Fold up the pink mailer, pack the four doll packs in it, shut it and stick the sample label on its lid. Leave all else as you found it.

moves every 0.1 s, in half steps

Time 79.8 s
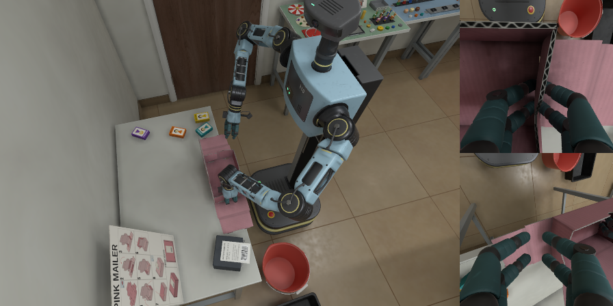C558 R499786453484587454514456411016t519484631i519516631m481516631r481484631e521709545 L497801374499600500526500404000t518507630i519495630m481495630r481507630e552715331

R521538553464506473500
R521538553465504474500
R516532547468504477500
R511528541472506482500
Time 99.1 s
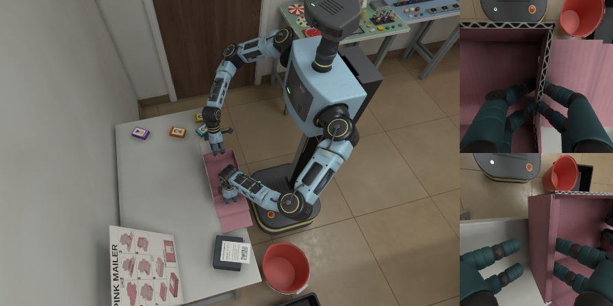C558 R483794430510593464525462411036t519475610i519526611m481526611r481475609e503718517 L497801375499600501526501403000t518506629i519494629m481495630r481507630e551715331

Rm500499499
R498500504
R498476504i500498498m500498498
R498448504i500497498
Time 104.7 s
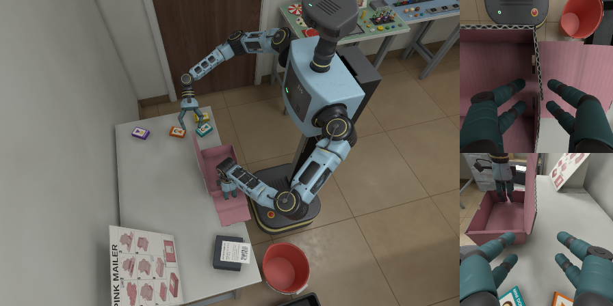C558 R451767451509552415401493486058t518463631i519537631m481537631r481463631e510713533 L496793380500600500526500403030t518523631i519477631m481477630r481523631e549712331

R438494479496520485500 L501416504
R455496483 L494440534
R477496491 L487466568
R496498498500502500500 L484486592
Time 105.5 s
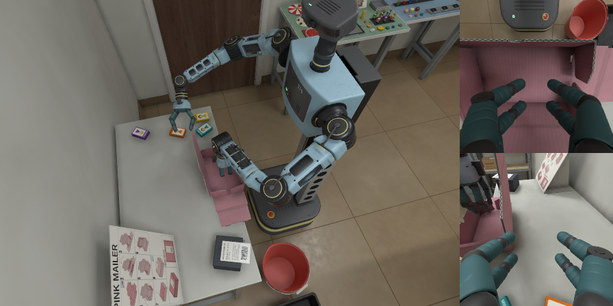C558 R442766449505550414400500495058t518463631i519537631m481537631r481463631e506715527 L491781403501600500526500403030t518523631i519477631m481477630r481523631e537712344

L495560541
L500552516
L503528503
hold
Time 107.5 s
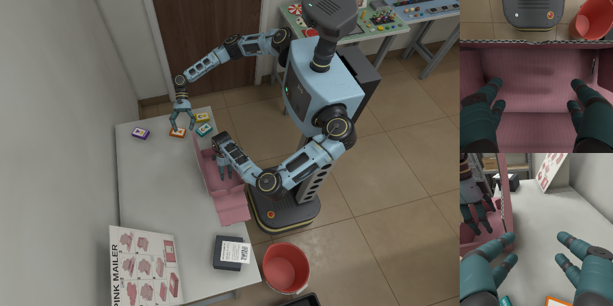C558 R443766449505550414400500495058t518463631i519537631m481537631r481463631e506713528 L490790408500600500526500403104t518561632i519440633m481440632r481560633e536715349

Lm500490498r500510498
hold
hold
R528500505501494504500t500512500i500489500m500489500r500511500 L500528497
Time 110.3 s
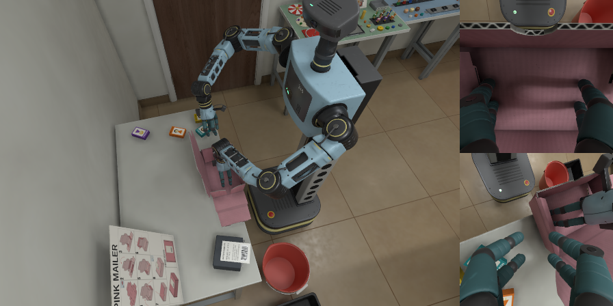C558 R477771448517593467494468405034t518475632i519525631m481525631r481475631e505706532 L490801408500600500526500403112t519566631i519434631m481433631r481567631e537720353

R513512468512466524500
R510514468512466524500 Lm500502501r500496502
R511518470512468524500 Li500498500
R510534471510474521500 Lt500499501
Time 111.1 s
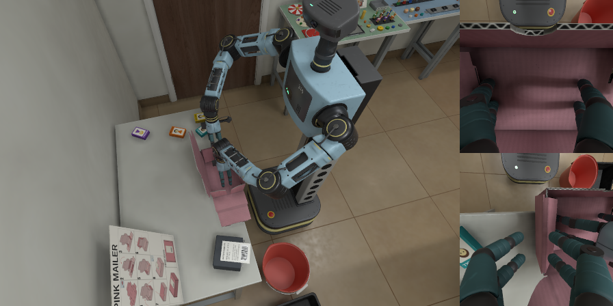C558 R480781440505598480526479406034t518475632i519525631m481525631r481475631e501710522 L490801407500600500526500403112t519566631i519434631m481433631r481566631e537720353

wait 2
Li500499499
hold
R500500500
R497500500 Lt500500499r500496501
Lt500500499
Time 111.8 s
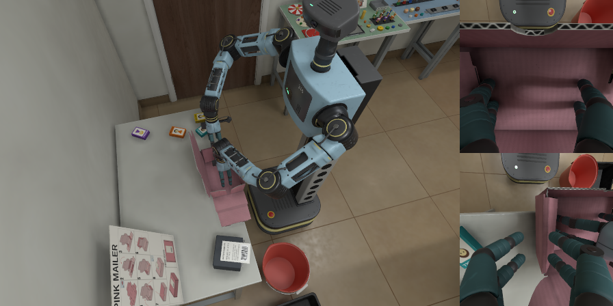C558 R480781440505598480526479406034t518475632i519525631m481525631r481475631e501710522 L490801408500600500526500403112t519566631i519434631m481434631r481566631e537720353

hold
Lt500500501
Lt500500501i500499500
hold
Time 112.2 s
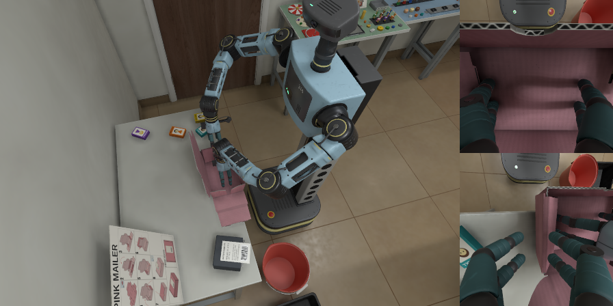C558 R479781440505598480526479406034t518475632i519525631m481525631r481475631e501710522 L490801408500600500526500403112t519566631i519434631m481434631r481566631e537720353

Rt500498500i500503501m500502501r500497501
Rt500488502i500512503m500512503r500488503 Lm500503502
Rt500474503i500527503m500527503r500473503 Lr500496502
Rt500467500i500535500m500535500r500465500
Rt500471497i500531497m500531497r500469497 Lm500504501
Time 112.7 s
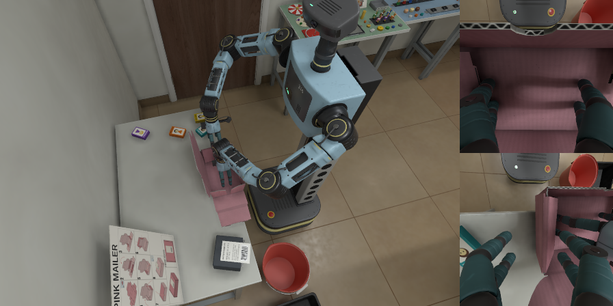C558 R479781440505598480526479406068t518457635i519541634m481541635r481459634e501710522 L490801407500600500526500403112t519566631i519434631m481434631r481566631e537720353

hold
hold
Lr500495502
Ri500501500
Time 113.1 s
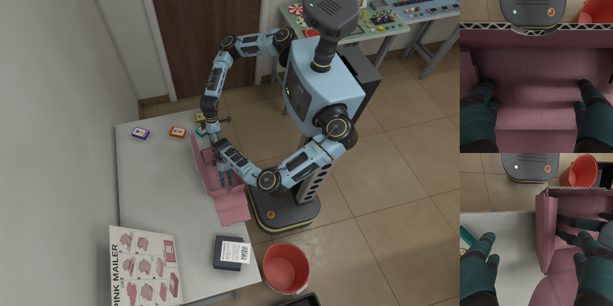C558 R479781440505598480526479406112t518434631i519566631m481566631r481434631e501710522 L490801408500600500526500403112t519566631i519434631m481434631r481566631e537720353

R502500499t500512500i500488500m500488500r500512500
R502502496m500488500 Lt500499500
R503504495t500511500i500489500m500489500r500512500
R503506495499500498500t500511499i500490499m500490499r500511499
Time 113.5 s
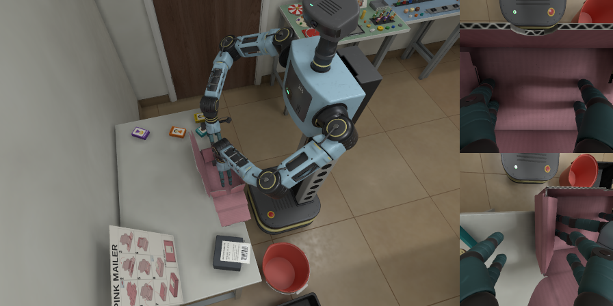C558 R480781440505598480526479406091t518447631i519554631m481554632r481447631e501710522 L490801408500600500526500403112t519566631i519434631m481434631r481566631e537720353

R503506495497500500500t500512497i500489499m500489500r500511499
R502504493497500500500t500512492i500489495m500489496r500511494
R502504493497500500500t500517484i500487488m500488489r500513487
R502504493t500515484i500483483m500485484r500516483
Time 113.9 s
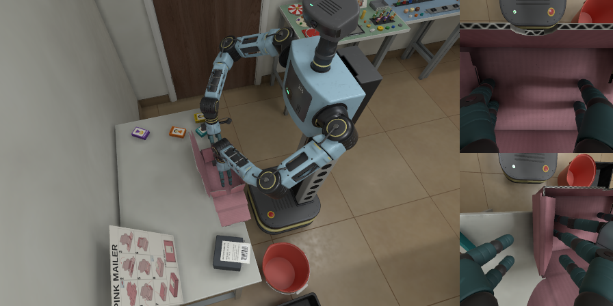C558 R480782439505597478526477406057t518466620i519539625m481540626r481461624e501711521 L490801408500600500526500403112t519566631i519434631m481434631r481566631e537720353

R503506495497500500500t500511488i500486485m500486484r500514485
R503506495t500504495i500490489m500489488r500509490
R502504493497500500500t500501497i500496495m500496494
R502504493t500499500i500500499m500499499r500499500
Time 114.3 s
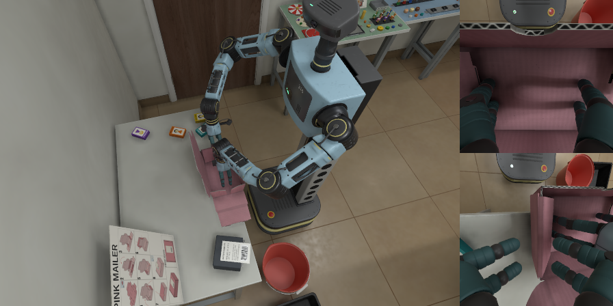C558 R480783437506597476526476406038t518473611i519527612m481528612r481473612e501712521 L490801408500600500526500403112t519566631i519434631m481434631r481566631e537720353

R502504493499500498500t500504498i500495498m500495498r500505498
R502506493499500498500t500501500i500500499m500499500r500501500
R502504493497500500500t500504499i500495498m500495498r500506498
R503504495497500500500t500498500i500501500m500501499r500499500
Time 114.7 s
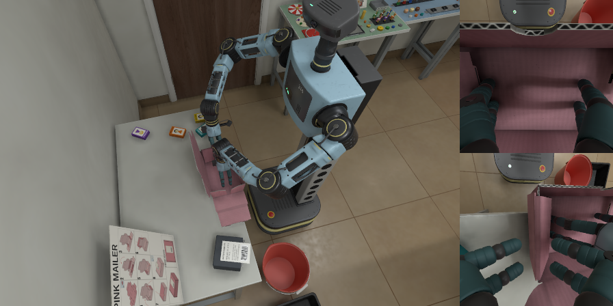C558 R480784436506597475525474407033t518476611i519525611m481525611r481476611e501712520 L490801407500600500526500403112t519566631i519434631m481434631r481566631e537720353

R503504495 Lr500495501
R502506496497500500500
R502506493 Lt500500501
R502504493497500500500i500501500r500499500 Lm500504502
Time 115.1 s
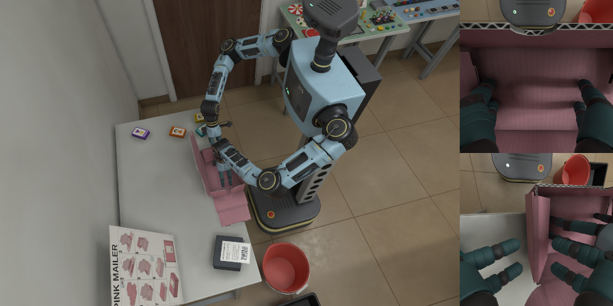C558 R481785436506596474525473407036t518474611i519526611m481526611r481474611e501713520 L490801407500600500526500403112t519566631i519434631m481434631r481566631e537720353

R502504493 Lt500499501r500495502
R502504493499500498500
R503506495497500500500
R503506495497500500500 Li500498499
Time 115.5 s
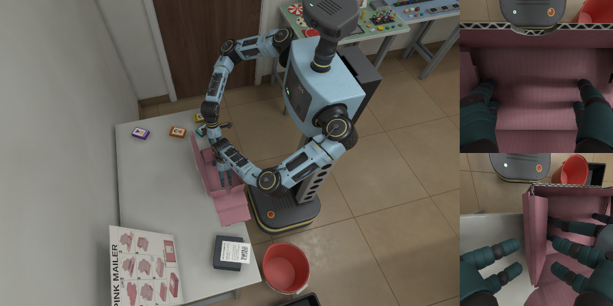C558 R481786434507596473525472407037t518474611i519526611m481526611r481474611e501714519 L490801407500600500526500403112t519566632i519434631m481434631r481565631e537720353

R502512496496500498500 Lt500499500
R502524496493500498500 Lr500496502
R500534497493500498500
R502540499492500499500
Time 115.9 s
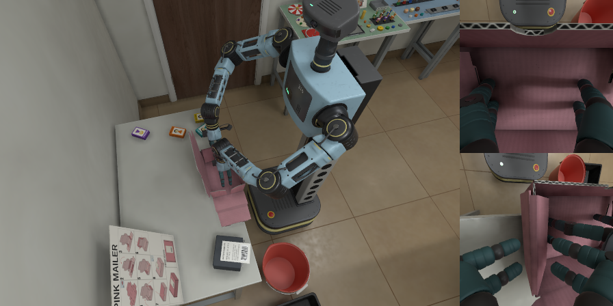C558 R481791434508595469525468409037t518474611i519526611m481526611r481474611e502716519 L490801407500600500526500403112t519566631i519434631m481434631r481565631e537720353

R500534497492500499500t500503498i500497498m500497498r500503498 Lr500497501
R502524496493500498500 Lm500504501
R502514493493500498500t500504499m500497499 Lt500499500
R503510495493500498500t500504500i500496499m500496499r500503499
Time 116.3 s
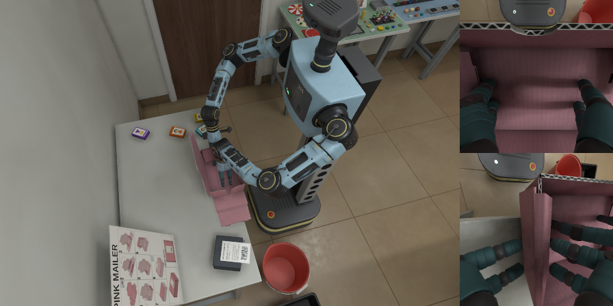C558 R481795433509593464525463410031t518477609i519524609m481524609r481476609e504718519 L490801407500600500526500403112t519566631i519434631m481434631r481566631e537720353

R503510495493500498500t500502500i500497499m500497499r500503499
R503510495493500498500t500506497i500490495m500490495r500510495
R500506494493500498500t500502498i500496498m500496498r500504498
R500504497t500506497i500492496m500492496r500508496
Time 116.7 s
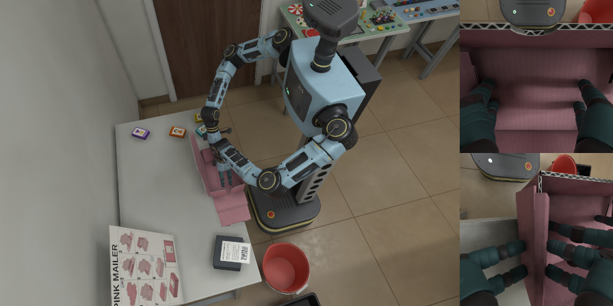C558 R481797432511591460524459412021t518481607i519518607m481518607r481482607e505719519 L490801408500600500526500403112t519566631i519433631m481434631r481566631e537720353

Rt500498502i500502502m500502502r500498502 Li500499500
Ri500503503m500503503r500498503
Rt500497503m500504503r500496504 Lr500497501
Rt500498502
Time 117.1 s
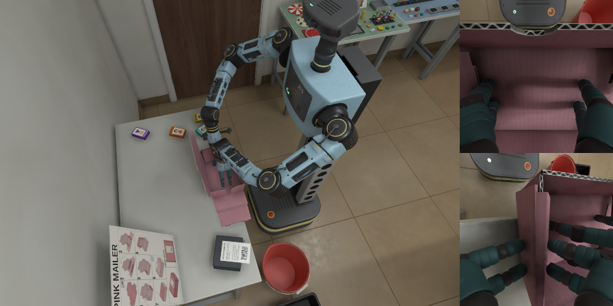C558 R481797432511591460524459412025t518479610i519521609m481521610r481480610e505719519 L490801408500600500526500403112t519566631i519433631m481434631r481566631e537720353

Rt500500501i500501501
Rt500501499m500499500r500500499 Lt500499501r500498502
Ri500499499r500501499 Lm500504502
Ri500499499m500499499 L503506497i500499500
L505496496i500499500r500497501
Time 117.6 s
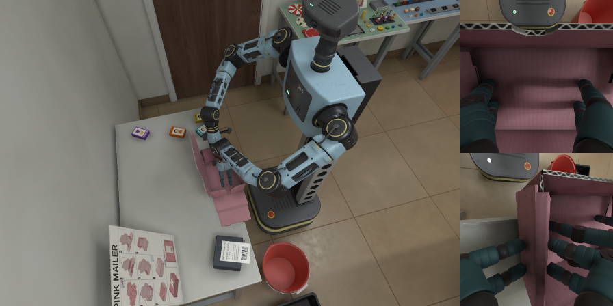C558 R481797432511591460524459412025t518480609i519521610m481521610r481479610e505719519 L490801408500600500526500403112t519566631i519434631m481434631r481566632e537720353

L505488493t500493500i500506500m500508500r500493500
L504488489t500488500i500513500m500512500r500488499
L504490486
L507494484t500492499i500510499m500508499r500491499
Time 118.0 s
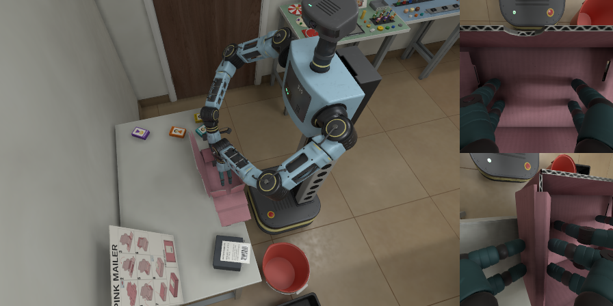C558 R481797432511591460524459412025t518480609i519521609m481521609r481479610e505719519 L490800406500600500526500403099t519557632i519441632m481443632r481557632e537719351

L507498484t500489501i500518502m500518501r500483502
Ri500499499m500499499r500501499 L506498482t500497500i500503500m500502500r500497500
L506500482t500490500i500515500m500514500r500485500
L506500482t500503499i500495498m500494498r500505498
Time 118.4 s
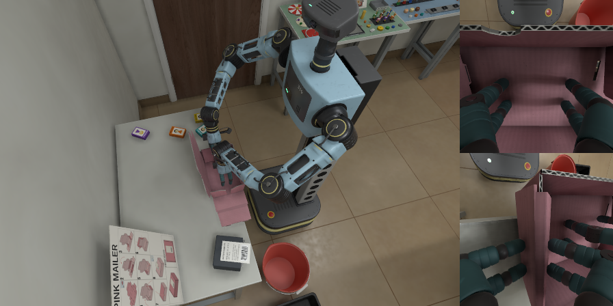C558 R481797432511591460524459412025t518480609i519521609m481521609r481480609e505719519 L491799403500600500526500403077t519547632i519454632m481454632r481545632e539719348

L506500482i500495499m500495499
Rm500498500 L506500482
L506498482
Rt501500500i500498500 L506498482
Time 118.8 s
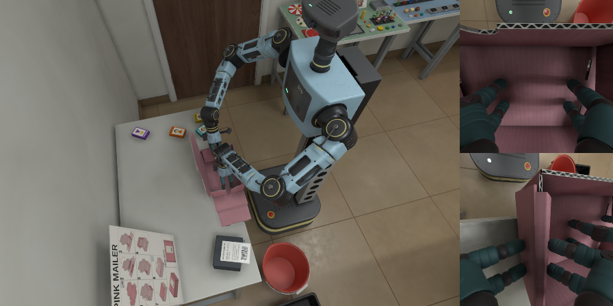C558 R481797432511591460524459412025t518480609i519520609m481520609r481480609e505719519 L492800400500600500526500403084t519551631i519450631m481450631r481550631e540718346

L506500482
L504508489
Rm500499499 L503516495
Ri500499499 L502520499e496502508
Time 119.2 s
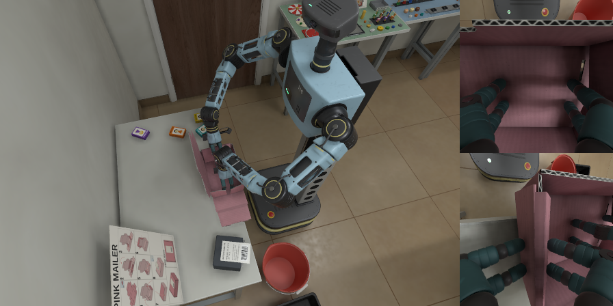C558 R481797432511591460524459412024t519480609i519520609m481520609r481480609e505719519 L492801397500600500526500403085t519551631i519450631m481450631r481550631e541719345

Rt500501500 L503520500
Lm500499500
Li500499500
Rt499501500r500501500 L502518499r500500501
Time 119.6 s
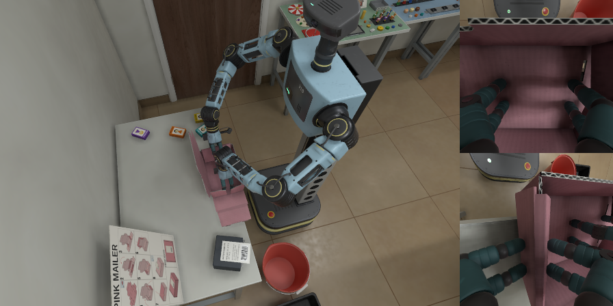C558 R482797432511591460524459412024t519480609i519520609m481520609r481480609e505719519 L492801397500600500526500403085t519552631i519450631m481450631r481551631e541718345

Lm500498500
Lt500499501i500498500
R500500497503500500500t500498500i500501500m500502500r500499500
R500506497514500504500i500502500 Lm500497500
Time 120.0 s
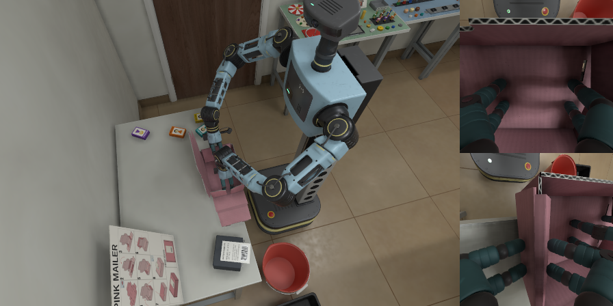C558 R482797432511591461524459412024t518480609i519520609m481520609r481480609e505719518 L492801397500600500526500403085t519552631i519450631m481450631r481551631e540718345

R502512496528500508500t500495500i500504500m500504500r500496500
R500514497535500510500i500504500m500504500r500496500 Li500497500
R499512496533500511500t500496501i500505501m500505501r500495501 Lt500498500
R499512496529500510500i500505501m500504501 Lm500496500
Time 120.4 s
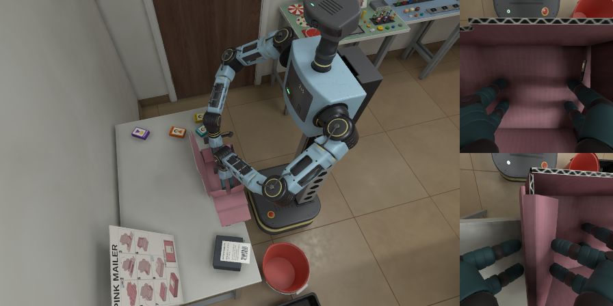C558 R482799432505598480526479406035t519474610i519525609m481525609r481475609e502719512 L492801397500600500526500403085t519551631i519450631m481450631r481551631e540718345

R500510497525500508500t500498502i500505502m500505502r500497502e485496458 Li500497500
R500510497524500506500i500505502m500504502
R499510498521500506500t500498502i500506503m500505503r500497502 Li500497500
R498512501519500504500i500506503m500505503r500498502
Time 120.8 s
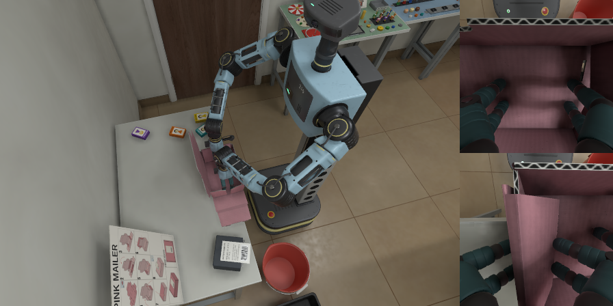C558 R482801431501600494527494404039t519472612i519528612m481528612r481473611e500719504 L492801397500600500526500403085t519551631i519449631m481449631r481551631e540718345

R496512508518500506500t500495504i500510505m500509505r500495504
R495512512518500506500i500510505m500509505r500495504
R496510514518500506500i500509504m500508504
R498508510513500502500 Li500497500
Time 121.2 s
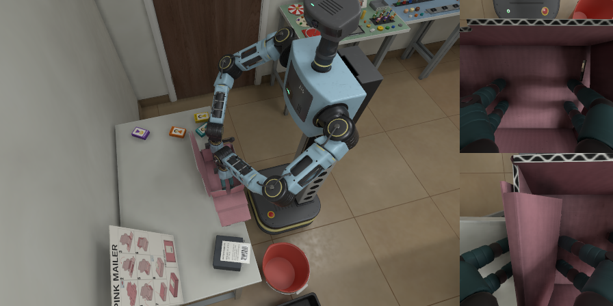C558 R481803433498600504527504404050t519468615i519534617m481534617r481469615e499719500 L492801397500600500526500403085t519551631i519449631m481449631r481551631e540718345

R498504507507500502500 Lt500499501m500496500
R496502511i500503499m500502500
R496500517i500501499m500501499
R494498521i500500498m500499498
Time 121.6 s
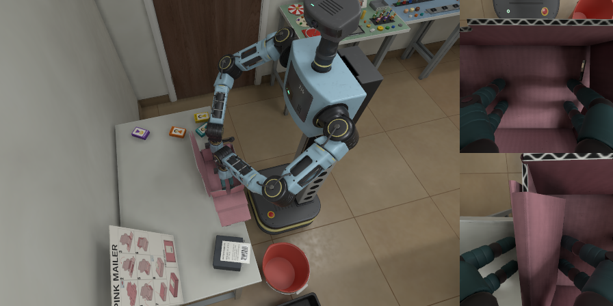C558 R481803435497600507527507404053t519468616i519536618m481537618r481468616e499719500 L492801397500600500526500403086t519551631i519448631m481449631r481550631e540718345

R492496522m500498498 Lr500501500
R492494525i500498497m500497497 Lm500498499
R494490524i500497496m500496496 Lr500503500
R494488524i500496495m500495496 Lt500502500i500501500
